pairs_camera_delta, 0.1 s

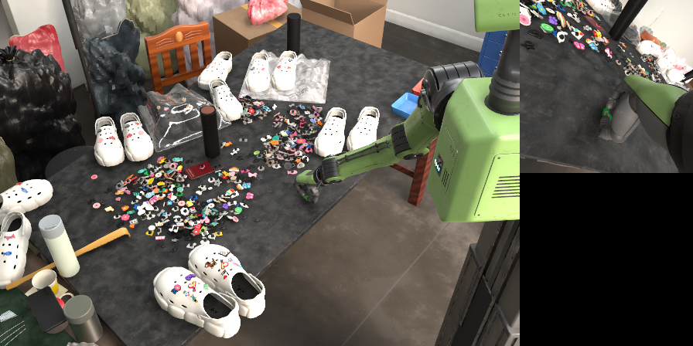R 158 86 1839, 6 73 69, -64 -50 58, 9, tips 18 29 106, 18 62 108, 6 43 74, -10 40 66. Camera 1301, -3 -74 -67

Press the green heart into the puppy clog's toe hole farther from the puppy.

position x=-2 y=-8 z=-9 rotation rx=+0.0 ry=+1.1 rz=+1.0 grip=-4 thumb thumb_x=+0 thumb_y=+2 thumb_z=-1 index index_x=+0 index_y=-2 index_z=-2 middle middle_x=+0 middle_y=+0 middle_z=-3 ring ring_x=+0 ring_y=+0 ring_z=-2
